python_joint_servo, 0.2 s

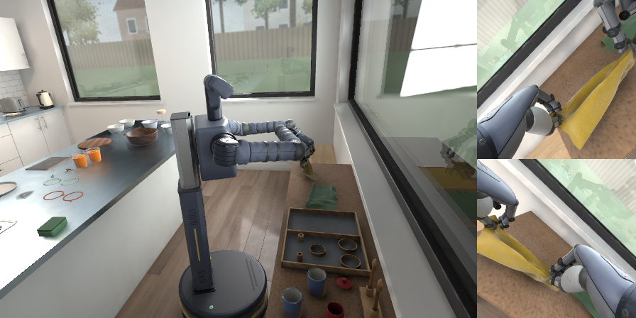R joints 81 -6 -89 83 39 -101 101, 538 122 112, 9 -2 -100, 95 -28 9, 0, tips 14 38 126, 24 50 126, 7 52 127, -10 43 56, -22 42 51. L joints 55 52 -52 85 77 -55 -14, 631 281 78, 8 -5 -100, -81 59 -9, 0, tips 16 -44 122, 23 -57 125, 6 -56 124, -10 -43 56, -22 -41 51. Torso joints 647. Base. Camera -25 -1355 768, 12 92 -37, 99 -15 -7
right.servo_j([1.408, -0.113, -1.550, 1.442, 0.685, -1.761, 1.763])
right.gripper.move(0.000)
right.move_thumb(0.014, 0.038, 0.126)
right.move_index(0.024, 0.050, 0.126)
right.move_middle(0.007, 0.052, 0.127)
right.move_ring(-0.010, 0.043, 0.056)
right.move_little(-0.022, 0.042, 0.051)
left.servo_j([0.958, 0.911, -0.908, 1.490, 1.350, -0.964, -0.237])
left.gripper.move(0.000)
left.move_thumb(0.016, -0.044, 0.122)
left.move_index(0.023, -0.057, 0.125)
left.move_middle(0.006, -0.056, 0.124)
left.move_ring(-0.010, -0.043, 0.056)
left.move_little(-0.022, -0.041, 0.051)
torso.move(0.647)
base.move(0.000, 0.000, 0.000)

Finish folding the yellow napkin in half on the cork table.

right.servo_j([1.400, -0.145, -1.567, 1.446, 0.725, -1.799, 1.840])
right.move_thumb(0.017, 0.056, 0.119)
right.move_index(0.022, 0.042, 0.123)
right.move_middle(0.006, 0.042, 0.122)
right.move_ring(-0.011, 0.043, 0.056)
right.move_little(-0.021, 0.041, 0.051)
left.servo_j([0.979, 0.921, -0.936, 1.485, 1.401, -0.989, -0.287])
left.move_thumb(0.017, -0.049, 0.121)
left.move_index(0.022, -0.053, 0.124)
left.move_middle(0.006, -0.055, 0.123)
left.move_ring(-0.011, -0.043, 0.056)
left.move_little(-0.021, -0.041, 0.052)
